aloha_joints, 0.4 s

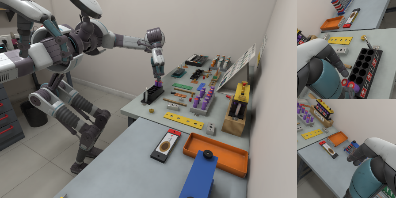R joints 147 111 -54 126 -72 102 -162, 340 -542 1161, 1 0 -100, 100 1 1, 119, tips 21 -14 152, 30 130 154, 6 130 155. L joints 109 43 -63 128 74 -76 22, 599 -3 906, 2 1 -100, -51 86 0, 14, tips 21 -34 153, 23 -83 155, 9 -53 89. Torso joints 269. Base. Camera 733 -971 1296, -16 86 -49, 98 20 2
[1.906, 0.742, -1.096, 2.234, 1.294, -1.326, 0.378, 0.12, 0.021, -0.034, 0.153, 0.023, -0.083, 0.155, 0.009, -0.053, 0.089, 2.565, 1.946, -0.941, 2.199, -1.265, 1.784, -2.826, 1.00, 0.021, -0.014, 0.152, 0.030, 0.130, 0.154, 0.006, 0.130, 0.155, 0.269, 0.000, 0.000, 0.000]

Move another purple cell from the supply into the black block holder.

[1.952, 0.685, -1.088, 2.046, 1.348, -1.321, 0.261, 0.14, 0.021, -0.032, 0.153, 0.023, -0.085, 0.155, 0.009, -0.054, 0.092, 2.565, 1.946, -0.942, 2.200, -1.265, 1.783, -2.826, 1.00, 0.021, -0.014, 0.152, 0.030, 0.130, 0.154, 0.006, 0.130, 0.155, 0.270, 0.000, 0.000, 0.000]
